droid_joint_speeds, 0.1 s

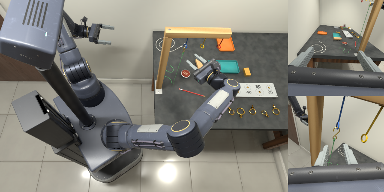R joints 31 31 34 83 40 72 60, 522 -111 366, 7 96 -26, 96 1 28, 36. L joints 79 26 9 118 64 83 22, 342 374 196, 77 -63 -7, -63 -77 3, 110. Torso joints 520. Base. Camera 14 -424 1103, 26 35 -90, 82 -56 2

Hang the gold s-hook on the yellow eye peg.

[-0.16, 0.14, -0.03, -0.22, -0.16, 0.14, 0.10, 0.67, 0.00, 0.00, 0.00, 0.00, 0.00, 0.00, 0.00, 0.00, 0.000, 0.000, 0.000, 0.00]
